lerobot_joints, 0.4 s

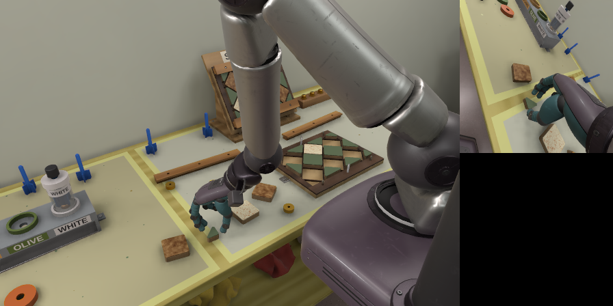R joints -48 48 -26 131 -33 -40 31, 392 190 38, 0 0 -100, 78 63 0, 34, tips 15 22 124, 24 71 125, 6 71 125, -10 40 66, -21 39 59. Torso joints 724. Base. Camera -134 464 610, 72 -45 -53, -55 -83 -4
{"j1.pos": -47.5, "j2.pos": 47.5, "j3.pos": -25.9, "j4.pos": 131.3, "j5.pos": -33.3, "j6.pos": -40.3, "j7.pos": 30.8, "grip.pos": 36, "thumb_x.pos": 15.4, "thumb_y.pos": 22.1, "thumb_z.pos": 124.5, "index_x.pos": 23.8, "index_y.pos": 71.5, "index_z.pos": 125.2, "middle_x.pos": 6.4, "middle_y.pos": 71.4, "middle_z.pos": 125.2, "ring_x.pos": -9.8, "ring_y.pos": 39.9, "ring_z.pos": 66.2, "little_x.pos": -21.1, "little_y.pos": 39.0, "little_z.pos": 59.4, "t1.pos": 724.4, "forward.pos": 0.0, "left.pos": 0.0, "turn_left.pos": 0.0}

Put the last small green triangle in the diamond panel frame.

{"j1.pos": -47.8, "j2.pos": 51.2, "j3.pos": -25.5, "j4.pos": 130.4, "j5.pos": -30.0, "j6.pos": -42.4, "j7.pos": 29.7, "grip.pos": 36, "thumb_x.pos": 15.0, "thumb_y.pos": 21.7, "thumb_z.pos": 124.4, "index_x.pos": 24.3, "index_y.pos": 72.2, "index_z.pos": 125.2, "middle_x.pos": 6.4, "middle_y.pos": 72.0, "middle_z.pos": 125.3, "ring_x.pos": -9.9, "ring_y.pos": 39.8, "ring_z.pos": 66.2, "little_x.pos": -20.7, "little_y.pos": 39.1, "little_z.pos": 59.5, "t1.pos": 724.4, "forward.pos": 0.0, "left.pos": -0.2, "turn_left.pos": 0.0}
